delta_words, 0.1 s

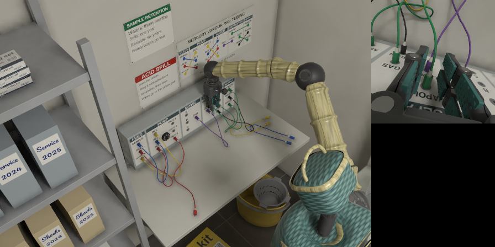R 45 1352 1478, -2 100 2, -78 0 -62, 26. Base. Camera 1539, -5 71 71, 100 7 0

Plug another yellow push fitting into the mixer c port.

R right 19 up 19 near 11 cw 4 B500500500
